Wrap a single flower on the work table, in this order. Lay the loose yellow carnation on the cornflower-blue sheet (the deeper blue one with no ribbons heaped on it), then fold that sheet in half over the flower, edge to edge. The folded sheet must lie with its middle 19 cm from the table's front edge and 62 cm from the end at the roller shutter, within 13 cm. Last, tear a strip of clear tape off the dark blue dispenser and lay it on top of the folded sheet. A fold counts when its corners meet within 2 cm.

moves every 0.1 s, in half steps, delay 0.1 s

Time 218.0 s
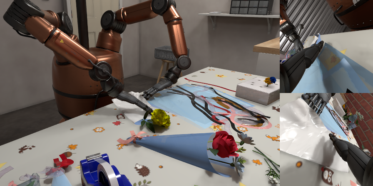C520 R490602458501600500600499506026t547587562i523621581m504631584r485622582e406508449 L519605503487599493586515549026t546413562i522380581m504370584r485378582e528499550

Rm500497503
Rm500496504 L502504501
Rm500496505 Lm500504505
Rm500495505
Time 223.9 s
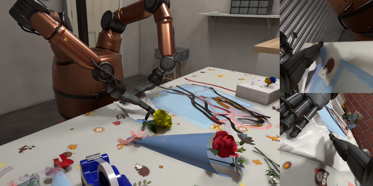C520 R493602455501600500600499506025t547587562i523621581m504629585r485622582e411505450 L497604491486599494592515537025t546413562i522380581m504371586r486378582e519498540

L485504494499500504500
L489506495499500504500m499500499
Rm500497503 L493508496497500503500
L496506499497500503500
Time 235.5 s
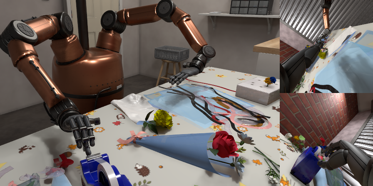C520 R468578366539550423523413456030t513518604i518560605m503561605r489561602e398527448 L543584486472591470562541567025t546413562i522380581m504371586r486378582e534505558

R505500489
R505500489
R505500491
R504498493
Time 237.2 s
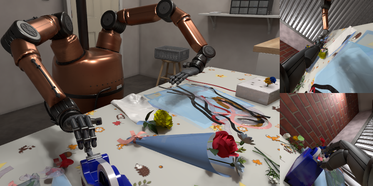C520 R470574363539550423523413456031t513517605i518560605m503561605r489561602e400526448 L543584486472591470562541567025t546413562i522380581m504371586r486378582e534505558

R500482500t500502500
R500490500t500501500
hold
Rt500499500
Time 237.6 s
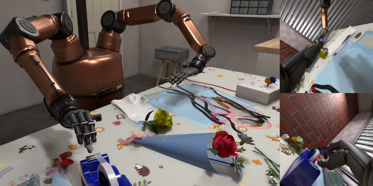C520 R470572362539550423523413456029t513519605i518560605m503561605r489561602e400524448 L543584486472591470562541567025t546413562i522380581m504371586r486378582e534505558

hold
Rt500505500i500495500m500495500r500495500
hold
Ri500495500m500494500r500495500
Rt499504500i500495500m500494500r500494500
Rt499504500i500495500m500494500r500494500
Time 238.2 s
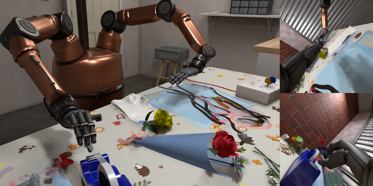C520 R470572362539550423523413456019t513523605i518555605m503555606r489555602e400524448 L543584486472591470562541567025t546413562i522380581m504371586r486378582e534505558

Rt500505500i500495500m500494500r500494500
Rt500505500i500495500m500494500r500494500
Rt500505500i500495500m500494500r500494500
Rt500505500i500495500m500494500r500494500
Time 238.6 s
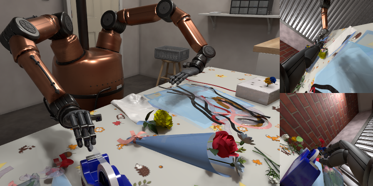C520 R470572362539550423523413456007t513528605i518549605m503548606r489548603e400524448 L543584486472591470562541567025t546413562i522380581m504371586r486378582e534505558

Rt500500499i500494500m500499499
Rt500505498i500498499m500497498r500495500
Rt501511496i500496497m500496497
Rt501517495i499494496m500495498
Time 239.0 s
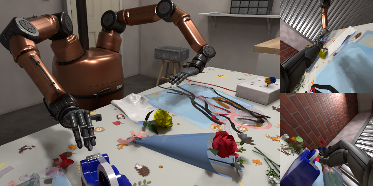C520 R470572362540550423523413456005t513528605i518545606m503546606r489541603e400524448 L543584486472591470562541567025t546413562i522380581m504371586r486378582e534505558

Rt502517495i499493496
Rt502515495m501494498
Rt502513495
hold
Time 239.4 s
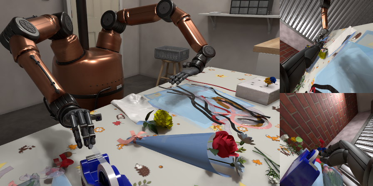C520 R470572363540549422523413456002t513532604i517545605m503547606r489540603e400524448 L543584487472591470562541567025t546413562i522380581m504371586r486378582e534505558

hold
R496506507
R491508516504498501500t500512496
R487510525
R483512533
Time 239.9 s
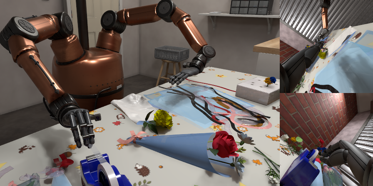C520 R469572365540549423523413456003t513532604i517546605m504548606r489540603e398523448 L543584486472591470562541567025t546413562i522380581m504371586r486378582e534505558

R482514535
R485516533
R487518525
R491520516
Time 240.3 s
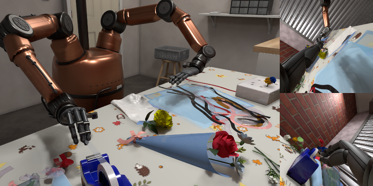C520 R466574371540549423523413456004t513531604i517546605m504548606r489540603e394522448 L543584487472591470562541567025t546413562i522380581m504371586r486378582e534505558

R498526508
R502530501
R504532495
R504532493
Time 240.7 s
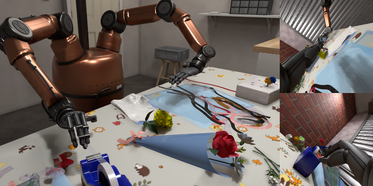C520 R465579373540549422523413457007t513527605i517546605m504549606r489540603e395526448 L543584487472591470562541567025t546413562i522380581m504371586r486378582e534505558

R504528493t500518494i500494498
R504524495t501520493i500493497
R504522495
R505520495t501519494r500502500
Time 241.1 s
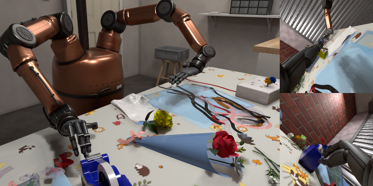C520 R465585371540549423523413457000t513534603i517543604m504545605r489540603e397531449 L543584487472591470562541567025t546413562i522380581m504371586r486378582e534505558

R503506497502500501500t501509497i499495498r500500499
R500500500t500504499i499496499m500498499
hold
Ri500496498
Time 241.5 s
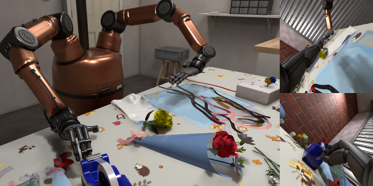C520 R466586371540550423523413456000t513535603i517544605m504544605r489540602e398531449 L543584486472591470562541567025t546413562i522380581m504371586r486378582e534505558

R499494502t501506498i500495498m500497499r500499500
R493474511
R490454522e471458500
R497440543500496500500e465444501
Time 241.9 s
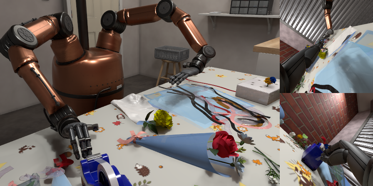C520 R466584371540550423523414455000t513535604i517543604m504544605r489539602e396529448 L543584486472591470562541567025t546413562i522380581m504371586r486378582e534505558

R505442564502492501500
R521464583502486501500t500507497
R535490591501482502500t500509497i500494498
R545502593501480502500t501510496i500494497m500497498
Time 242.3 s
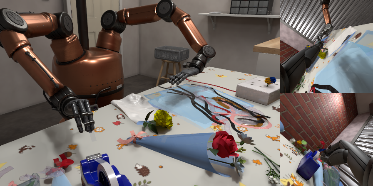C520 R468573388545551427527414456000t513535603i517543605m504544605r489539602e390516449 L543584487472591470562541567025t546413562i522380581m504371586r486378582e534505558

R546506596501480502500t501508497
R544506595501480502500t500506498i499496498m500498499
R544504595503480503500e511506499
R544506595503480503500
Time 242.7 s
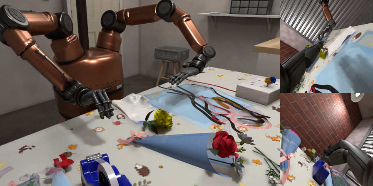C520 R477574406553553434534415459000t513535603i518543604m503543605r489539602e392515449 L543584486472591470562541567025t546413562i522380581m504371586r486378582e534505558

R543506593502480501500i500495498
R545504593502480501500
R546504596503478503500
R545506593503480503500
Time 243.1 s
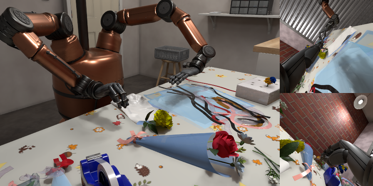C520 R489576430563556445542417464000t513535603i517543604m503544605r489539602e398517448 L543584486472591470562541567025t546413562i522380581m504371586r486378582e534505558

R543506593501480502500
R543506593501480502500e538520498
R541508590503480503500e535528499
R534522580504484501500e537536502 Le499500502
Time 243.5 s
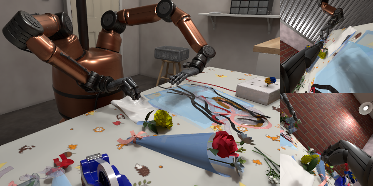C520 R499577451569558456549418470000t513535603i517543604m503544605r489539602e407522448 L543584486472591470562541567025t546413562i522380581m504371586r486378582e534505558

R522540562502488501500
R509544536500492500500
R496544513
R493536504
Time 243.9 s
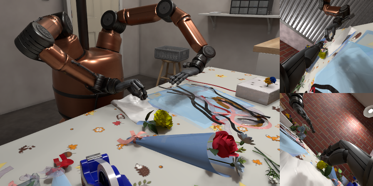C520 R503585463572559462552419473000t513535603i517543604m503544605r489539602e412529448 L543584486472591470562541567025t546413562i522380581m504371586r486378582e534505558

R495526503
R498512501
hold
hold
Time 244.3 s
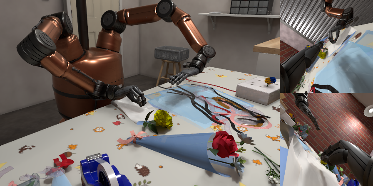C520 R502590463572559463552419473000t513535603i517543604m503544605r489539602e412534449 L543584486472591470562541567025t546413562i522380581m504371586r486378582e534505558

R500502500t500503499i500497499m500499499
R500504500t501500500i500499500m500499500
Rt500498500i500502500m500502500r500502500
R498498499501500502500t500496500i500504500m500504500r500505500
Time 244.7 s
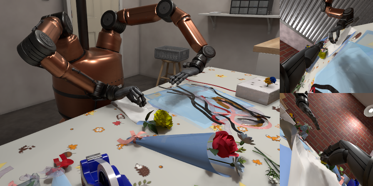C520 R502591463572559463552419473000t513534604i518544605m503545605r489539602e412534449 L543584486472591470562541567025t546413562i522380581m504371586r486378582e534505558

R493494504506500514500t500489500i500512500m500510500r499516500
R485494508512500524500t500485501i500515501m500514500r499518501
R486492506515500529500t500489501m500512500r500514500
R490492506514500531500t500494500r501508500
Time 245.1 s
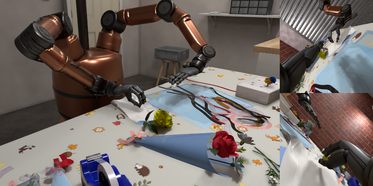C520 R500590464562572468564430467025t513521604i518558605m503558605r488557602e411525448 L543584486472591470562541567025t546413562i522380581m504371586r486378582e534505558

R492494506516500533500r501504500
R493494504518500534500i500501500
R493494502516500533500t500499500
R495496503516500531500
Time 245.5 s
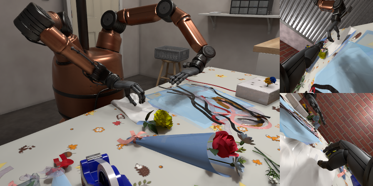C520 R497590466541588478578453459029t513519604i518560605m503561605r489561602e414509449 L543584486472591470562541567025t546413562i522380581m504371586r486378582e534505558

R498500501518500532500
R500504500516500533500e524440519
R500506500516500533500
R500508500516500531500
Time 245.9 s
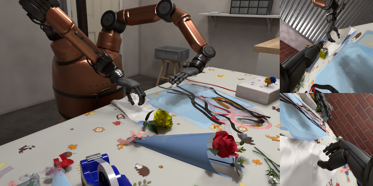C520 R496591466518598490587479455030t513518604i518560605m503561605r489561602e420496454 L543584486472591470562541567025t546413562i522380581m504371586r486378582e534505558

R502506499516500531500
R503506497515500529500
R502510499508500517500
R500514500
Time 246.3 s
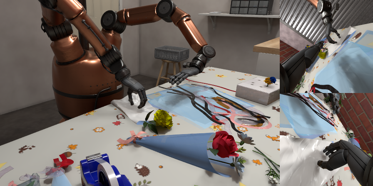C520 R497593466500600500589500454030t513518604i518560605m503561605r489561602e428488459 L543584487472591470562541567025t546413562i522380581m504371586r486378582e534505558

R500514500
R500512500
R500508500
hold
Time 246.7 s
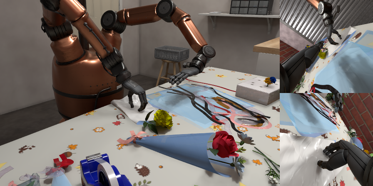C520 R497596466499600500589501454030t513518604i518560605m503561605r489561602e429490458 L543584486472591470562541567025t546413562i522380581m504371586r486378582e534505558

hold
hold
R499484502
R498466499501500498500
R494448492496500493500
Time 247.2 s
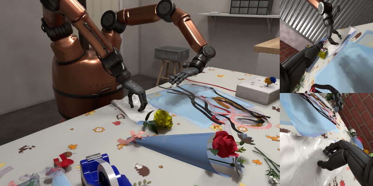C520 R497594466500600500589500454030t513518604i518560605m503561605r489561602e428487460 L543584486472591470562541567025t546413562i522380581m504371586r486378582e534505558

R488438482494500486500e449466505
R484434460491500481500e430472499
R481438441487500478500e422482495
R479446426488500476500
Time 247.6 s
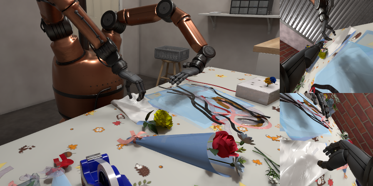C520 R494580459511599494588487454030t513518604i518560605m503561605r489561602e414481460 L543584486472591470562541567025t546413562i522380581m504371586r486378582e534505558

R477458417488500476500
R476470423489500478500
R478480436492500483500
R485488463494500490500
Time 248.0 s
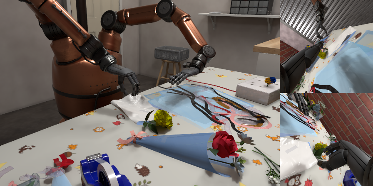C520 R490572442527595486585469456030t513518604i518560605m503561605r489561602e398483458 L543584486472591470562541567025t546413562i522380581m504371586r486378582e534505558

R497496489
hold
hold
R490494499 L503484511
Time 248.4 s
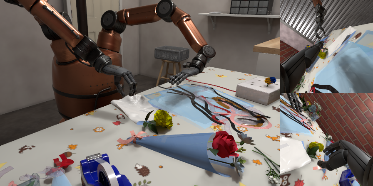C520 R489571439530594484584466457030t513518604i518560605m503561605r489561602e397484458 L543584486472591470562541567025t546413562i522380581m504371586r486378582e534505558

R478486496 L506468522
R471478492 L507454533
R467476491 L510444540
R463474490 L512438545
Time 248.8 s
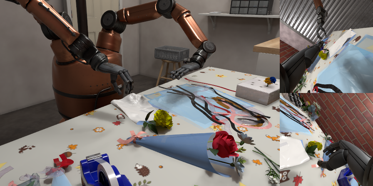C520 R484567438530594484584466457030t513518604i518560605m503561605r489561602e391480461 L545577492472591470562541567025t546413562i522380581m504371586r486378582e534496564

R461472489 L512438547
R464474488 L511442542
R471478492 L507454533
R485488496 L503476518
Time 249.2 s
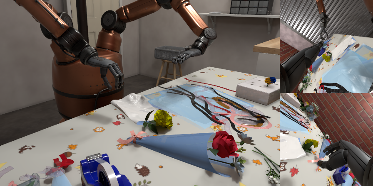C520 R476562436530594484584466457030t513518604i518560605m503561605r489561602e384476466 L547564501472591470562541567025t546413562i522380581m504371586r486378582e533487571

hold
hold
hold
L500498500
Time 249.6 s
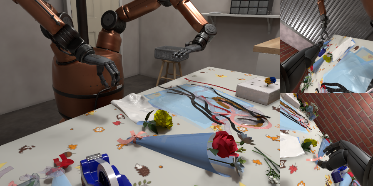C520 R475561435530594484584466457030t513518604i518560605m503561605r489561602e383476466 L548562503472591470562541567025t546413562i522380581m504371586r485378582e532486571

hold
hold
hold
hold
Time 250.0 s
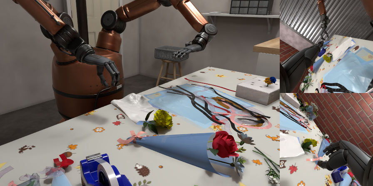C520 R475561435530594484584466457030t513518604i518560605m503561605r489561602e383476466 L548562503472591470562541567025t546413562i522380581m504371586r486378582e532486571

hold
hold
